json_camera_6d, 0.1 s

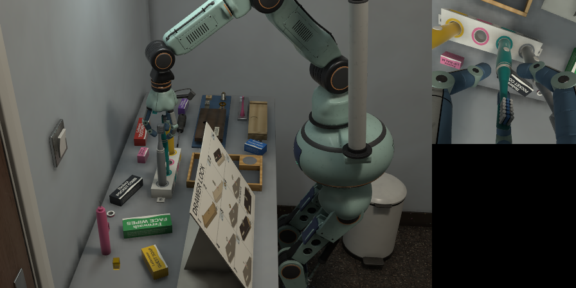R -162 -39 1769, -1 84 53, -28 51 -81, 37, tips 0 -27 147, 23 13 146, -23 13 146. Base. Camera 1099, 0 -85 -53
{"arm": {"position": [-0.162, -0.039, 1.769], "rotation": [0.959, 0.160, -0.234, -0.283, 0.511, -0.812], "gripper": 0.037, "thumb": [0.000, -0.027, 0.147], "index": [0.023, 0.013, 0.146], "middle": [-0.023, 0.013, 0.146]}, "base": [0.000, 0.000, 0.000]}

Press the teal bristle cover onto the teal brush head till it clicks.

{"arm": {"position": [-0.162, -0.045, 1.765], "rotation": [0.959, 0.160, -0.234, -0.283, 0.510, -0.812], "gripper": 0.038, "thumb": [0.000, -0.027, 0.147], "index": [0.023, 0.014, 0.146], "middle": [-0.024, 0.014, 0.147]}, "base": [0.000, 0.000, 0.000]}
